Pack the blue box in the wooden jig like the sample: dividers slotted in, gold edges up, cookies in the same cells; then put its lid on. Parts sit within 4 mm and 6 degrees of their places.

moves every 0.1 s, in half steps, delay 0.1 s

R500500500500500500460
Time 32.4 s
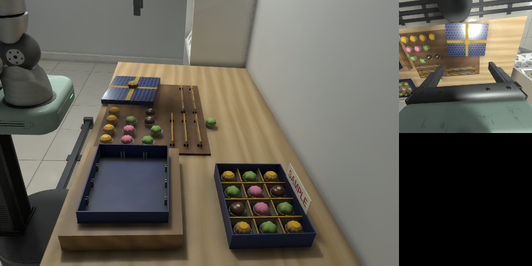C532 R454563525500600500491500600110e368499495

R509510496500492500460
R522524491500478500460
R533534487500468500460
R536538488500464500460
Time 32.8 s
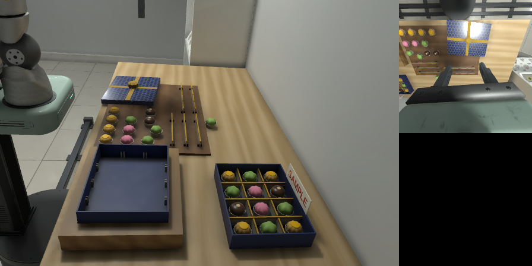C532 R458568523500600500477500597037e372500496

R538540487500462500500
R537540485500462500500
R539538484500462500500
R540538486499462498500
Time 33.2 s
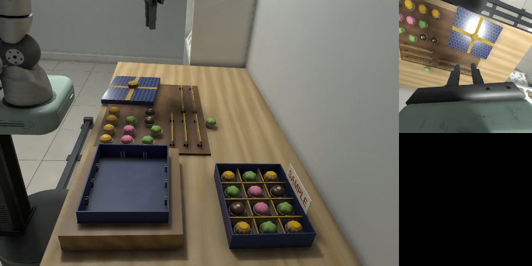C532 R467576520499600500449500586026e381501497

R538540487499464498500
R537540485500464500500
R537540485500462500500
R538540487500462500500
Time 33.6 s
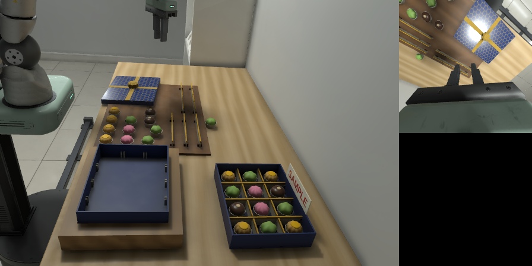C532 R475586517499600500427500568026e390503498

R538538487500464500500
R537540485500464500500
R535540486501462497500
R536540488501462497500
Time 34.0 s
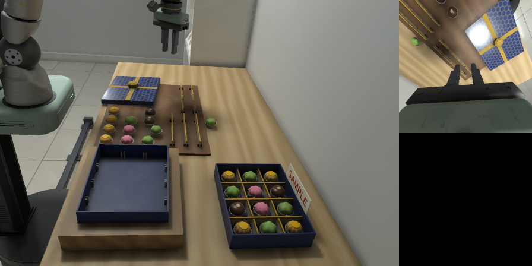C532 R483594513500600500410500544026e399506497

R536542488500464500500
R536544488500464500500
R532544487500462500500
R530546488499462498500
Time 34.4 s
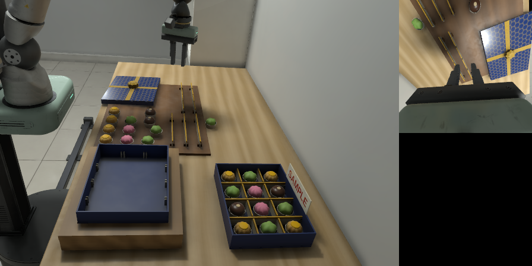C532 R491604511499600500401499517026e409510496

R524548490499464498500
R517548493500466500500
R511542496500476500500
R506530498
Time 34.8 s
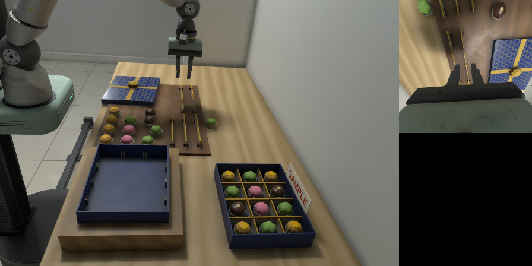C532 R495614509500600500400500493026e416514495

R498518501500498500500
R498510501
R501504502
hold
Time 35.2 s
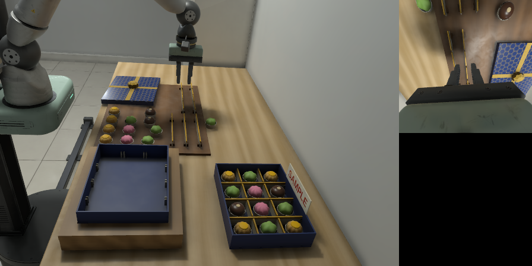C532 R495617509500600500400500492026e417515495

R500500500
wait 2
R499508509
R497522525
R496538532
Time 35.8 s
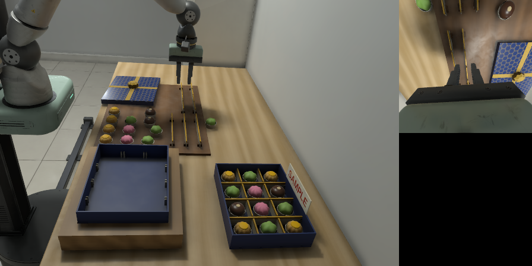C532 R495618510500600500400500492026e418515495

R496550527
R499552518
R500546506
R500536500
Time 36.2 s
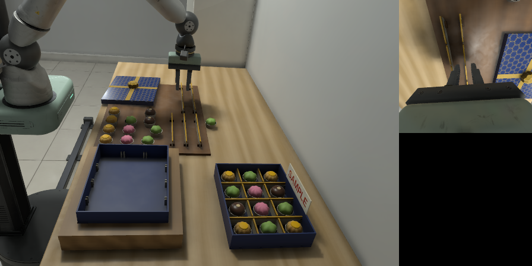C532 R494629516499600500400499492026e423519498

R500528500
R500516500
R500506500
hold
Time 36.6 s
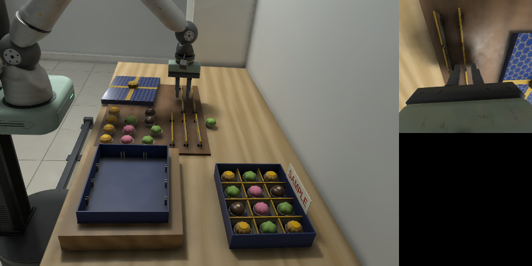C532 R495634516500600500400500492026e425520498

R498500501500498500500
hold
R500500500500500500474
hold
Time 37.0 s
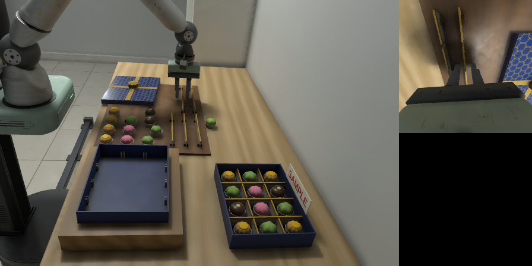C532 R494634516500600500400500491026e425520498

hold
hold
hold
R500494500
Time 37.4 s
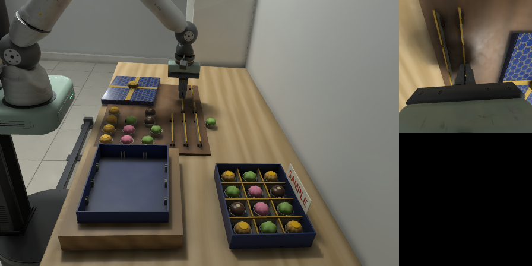C532 R494634516500600500400500491002e425520498

R500484500
R500470500
R500456500
R500446496500510500500
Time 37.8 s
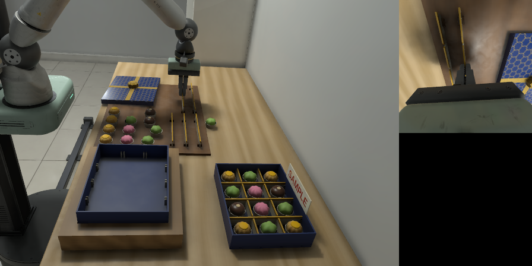C532 R494629516500600500400500491002e422518497

R499444492500526500500
R497448482500534500500
R493454471500536500500
R490464459500538500500
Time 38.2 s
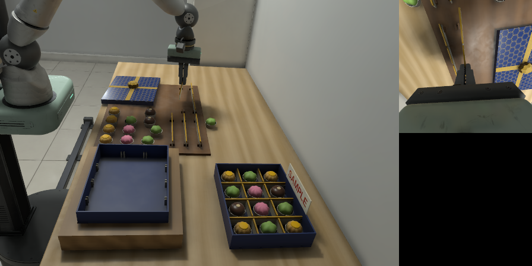C532 R494617513500600500401500511002e416513497

R489472451500538500500
R489482446500538500500
R488490444500536500500
R488496442500536500500
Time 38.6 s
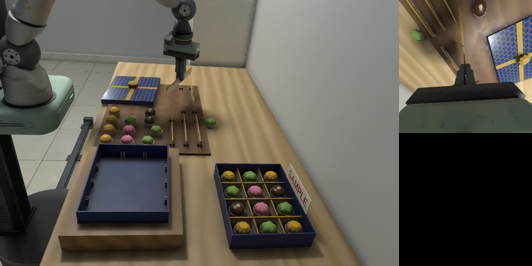C532 R492612503500600500407500536002e412511495

R488498442501536502500
R488500442498536501500
R486500443498538501500
R486500443500538500500
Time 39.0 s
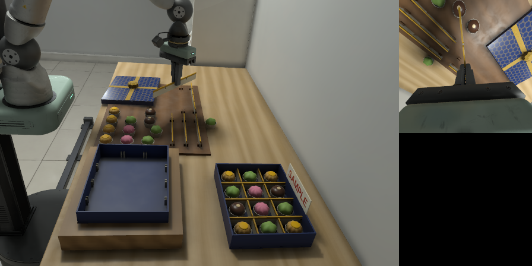C532 R488612489500600500422500563002e409509492

R488500442500536500500
R488500444500536500500
R488500442500538500500
R486500443500538500500
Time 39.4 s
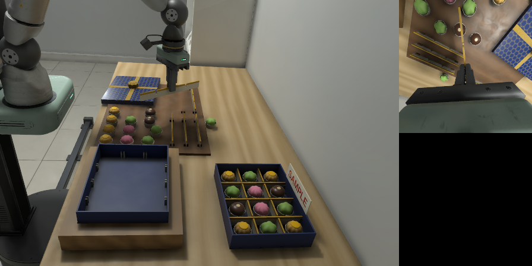C532 R485612476500600500444500583002e407509489

R486500443500536500500
R488500442500536500500
R488500444500536500500
R488500442498538501500
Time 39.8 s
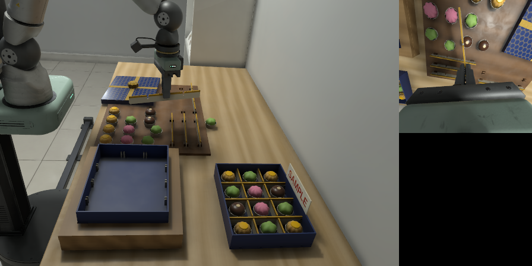C532 R483612465500600500466500594002e407509487

R488500442498538501500
R488500444500536500500
R486500443500536500500
R486500443500538500500
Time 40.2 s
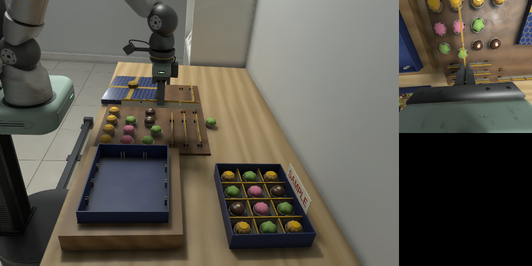C532 R480612453500600500494500600002e407509485

R488500442500538500500
R488500442500536500500
R488500444500536500500
R488500442500536500500
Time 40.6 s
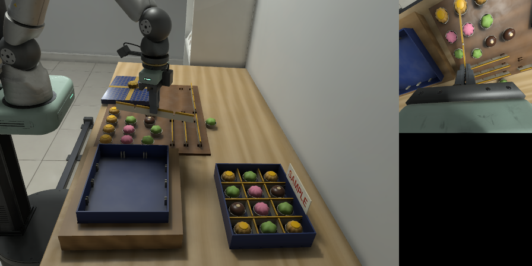C532 R477612440500600500523500597002e409510481

R488500442500536500500
R486500443500538500500
R486500443498538501500
R488500442498536501500
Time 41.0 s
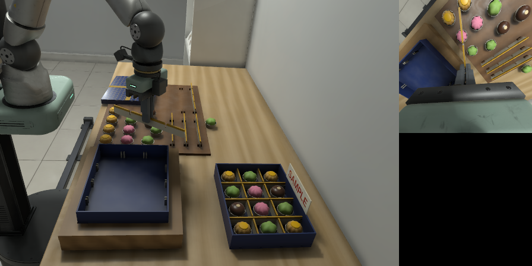C532 R474612426500600500553500585002e412513477

R488500444499536498500
R488500444499538498500
R488500442500538500500
R488500442500536500500
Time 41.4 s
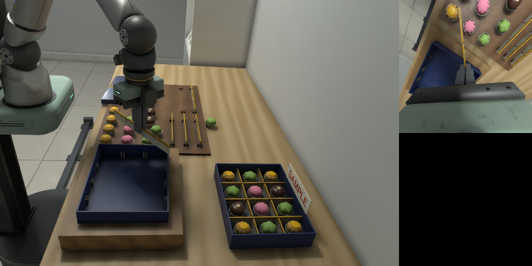C532 R471611413500600500575500566002e415516472

R488500442500536500500
R486500443500536500500
R488502442500536500500
R488504442500538500500
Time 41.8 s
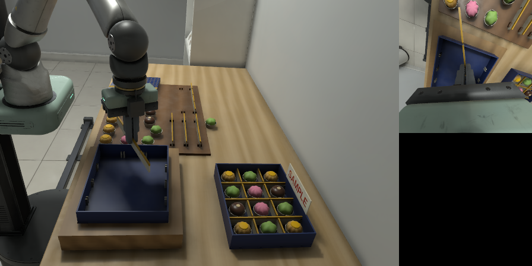C532 R468612400500600500590500543002e418520467

R487504445500538500500
R490502459499526498500
R495502483
R499500496498502501500
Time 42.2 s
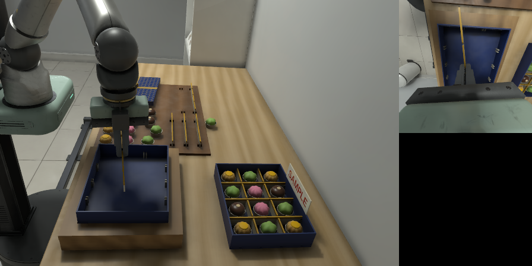C532 R466612390500600500598500522002e420523462

hold
hold
R497504488500510500500
R494512470500522500500
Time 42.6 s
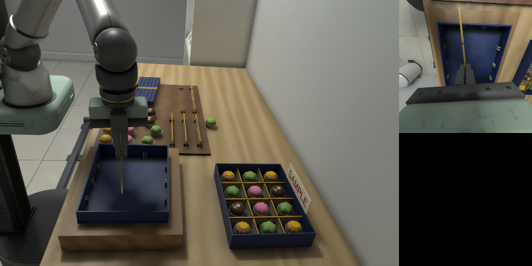C532 R466612390500600500598500520002e421523462

R494516470502522499500
R497516486
R499512496e509508501
R500510500
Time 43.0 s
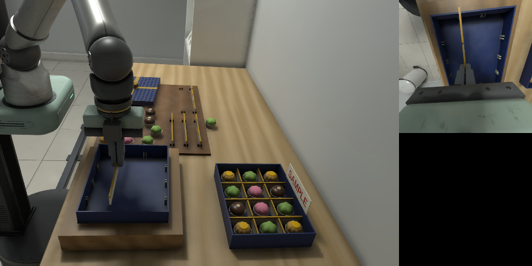C532 R465615385500600501600500509002e422526459

hold
hold
hold
hold
hold
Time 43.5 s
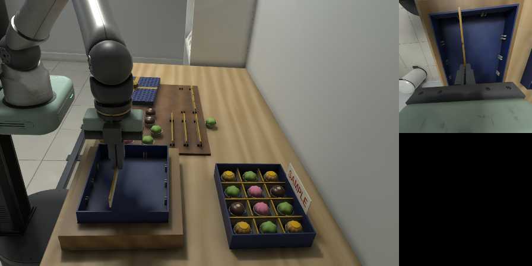C532 R465616385500600500600500509002e423527460

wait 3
R497506499
R493512499
R493518499
R497520499
R500518500
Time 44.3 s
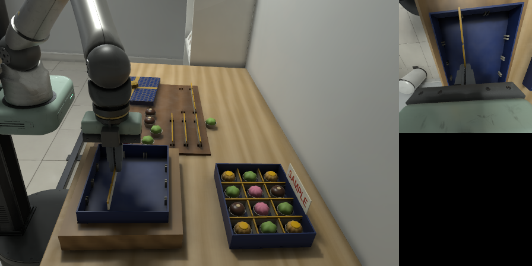C532 R463619385500600500600500509002e423527459

R500512500
R500508500
R500506500
R500504500
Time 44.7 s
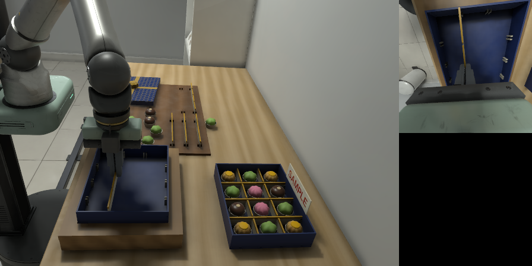C532 R464622385500600500600500509002e424528458

R500504500
hold
hold
hold
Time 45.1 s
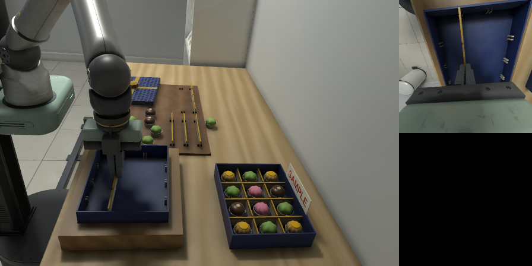C532 R464623385500600500600500509002e424528458

R496500500
R493500499
R497500499
R504500500
hold
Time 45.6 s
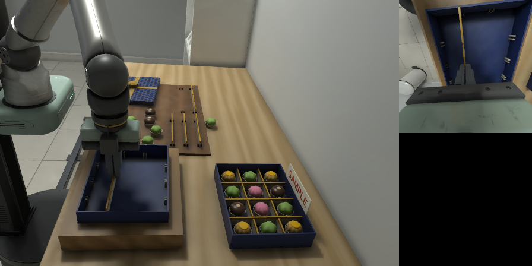C532 R463623385500600500600500509002e424528458

R503500501
hold
hold
R500502500
R500504500
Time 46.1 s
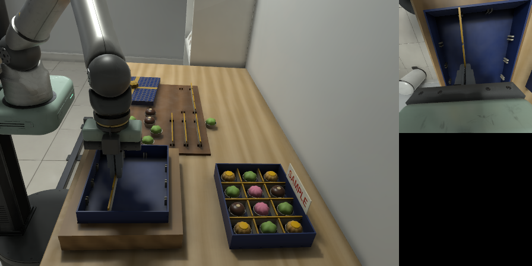C532 R464623385500600500600500509002e424528458

R500504500
R500504500
R500510500
R500516500
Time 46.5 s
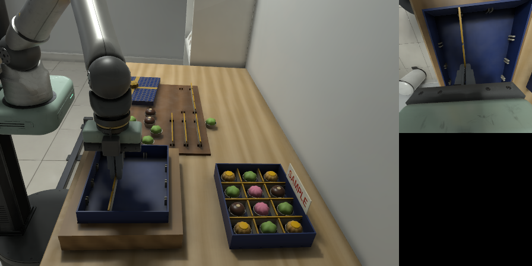C532 R464624385500600500600500509002e425529458

R500518500
R500516500
R500512500
R500508500
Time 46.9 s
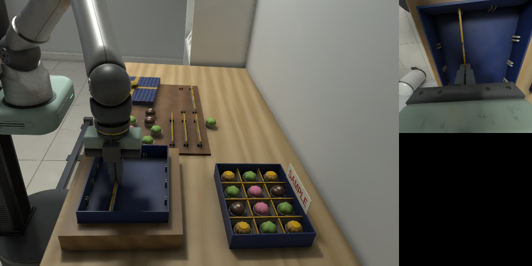C532 R464628385500600500600500509002e426530457

hold
R500506500
hold
hold
R500506500500500500524
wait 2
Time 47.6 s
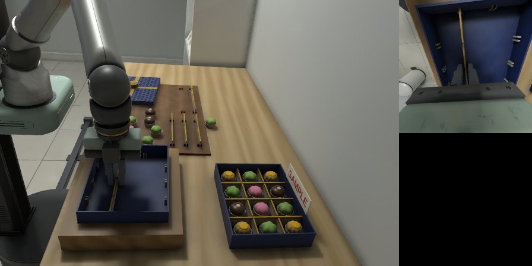C532 R463628385500600500600500509025e426530457

hold
R500492500
R500478500
R500462500
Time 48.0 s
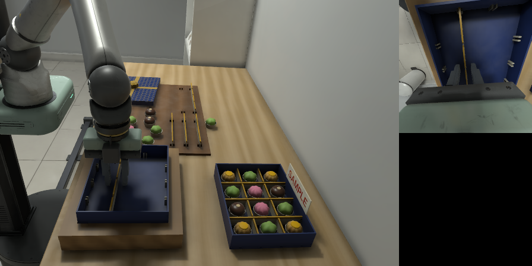C532 R463626385500600500600500509026e425529458

R500448500
R506448519
R516462552
R526478580
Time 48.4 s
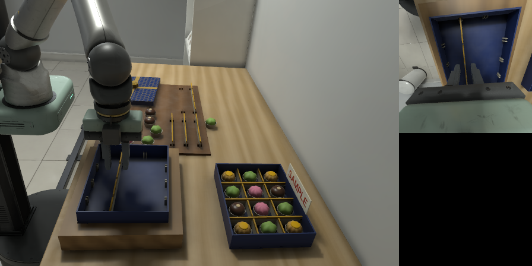C532 R465616390501600500600499509026e422524463

R529490594
R531496598
R531498600
R529500600
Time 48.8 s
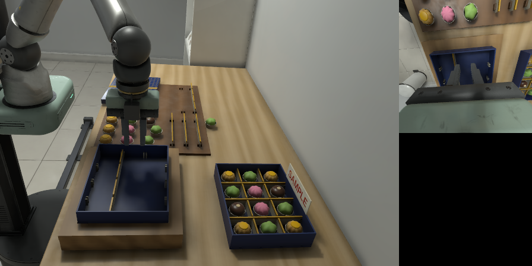C532 R472615412500600500600500509026e420518476

R529500600
R531500600
R531500600
R531500600
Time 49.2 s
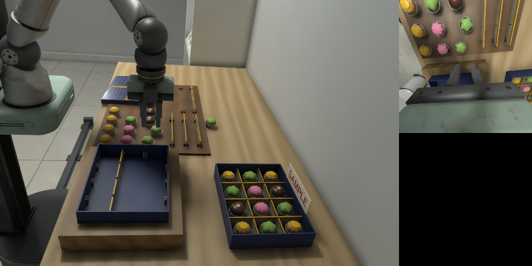C532 R479615434500600500600500509026e417515486

R529500598
R529500600
R531500600
R531500598
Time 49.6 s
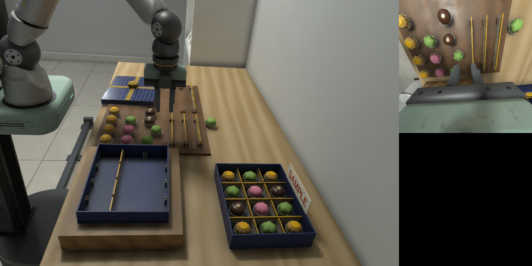C532 R486615456500600500600500509026e416513495

R531500598
R531500600
R531500600
R531500600
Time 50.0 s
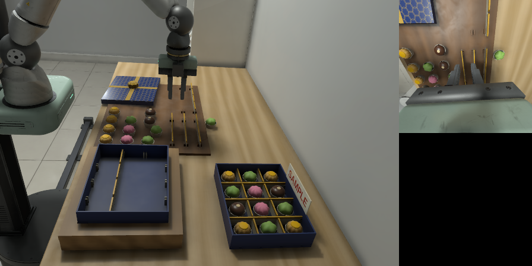C532 R492615475500600500600500509026e416514501

R531500600e512514545
R529504600
R529506598500500500500
R530514596
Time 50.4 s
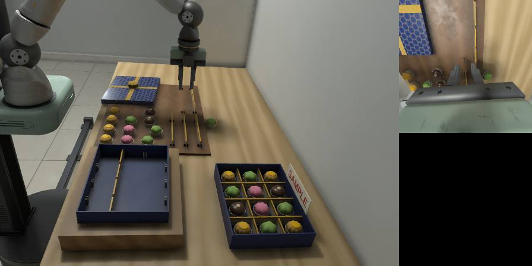C532 R498615497500600500600500509026e418517511

R530526591
R523540573
R513548544
R506542521
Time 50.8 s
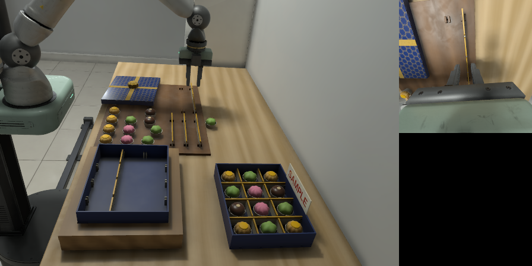C532 R504623516500600500600500509026e424524520

R501528508
R501516502
hold
hold
